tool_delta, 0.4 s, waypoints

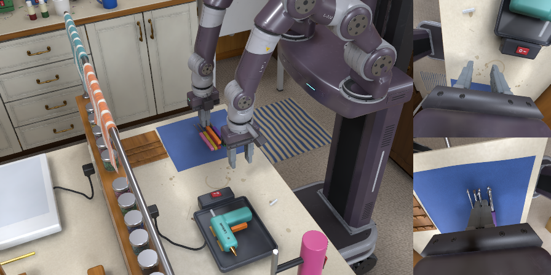R -49 946 1208, 0 100 1, 90 0 43, 4. L 56 881 945, 1 100 0, -93 1 -38, 40. Base. Camera 1780, -3 64 77, 100 4 0

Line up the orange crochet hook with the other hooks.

R501500507500500500499 L500500500500500500500 B500500500
